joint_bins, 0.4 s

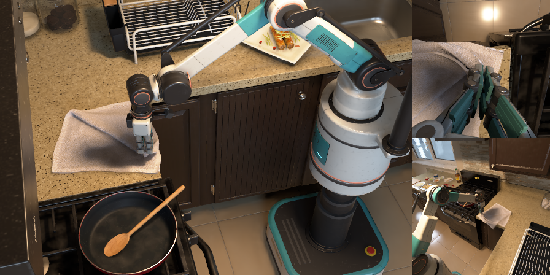R joints 0 48 124 0 89 17, 762 6 998, 0 0 -100, 28 96 0, 3. Torso joints 182. Camera 892 1272 2446, -17 -65 -74, -97 25 1

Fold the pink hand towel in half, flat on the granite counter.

128 128 128 128 128 128 5 128
